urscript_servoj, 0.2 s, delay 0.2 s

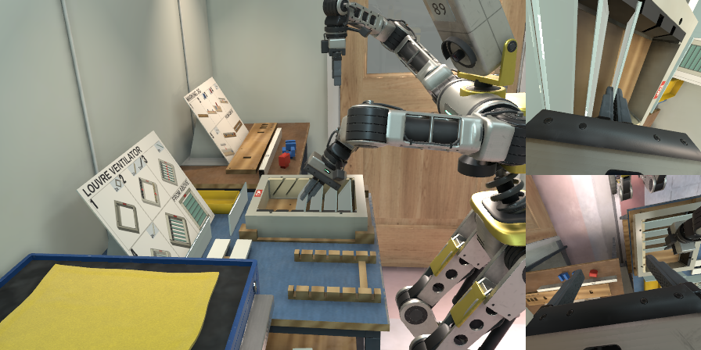R joints 141 52 -107 95 -57 111 -135, 380 -269 347, 0 0 -100, 0 100 0, 110. L joints 100 8 -112 102 58 -70 11, 480 -29 58, 58 -3 -82, 81 -5 58, 3. Torso joints 358. Base. Camera 456 1214 609, 11 -93 -36, -99 -9 -6
servoj([2.4570, 0.9032, -1.8650, 1.6564, -0.9908, 1.9350, -2.3615]) # right
rq_move(0) # right
servoj([1.7487, 0.1395, -1.9628, 1.7812, 1.0176, -1.2288, 0.1994]) # left
rq_move(248) # left
set_torso([0.358])
set_base([0.000, 0.000, 0.0000])

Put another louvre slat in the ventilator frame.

servoj([1.7499, 0.1395, -1.9617, 1.7829, 1.0187, -1.2304, 0.2001]) # left
rq_move(213) # left
set_base([0.000, 0.000, -0.0001])
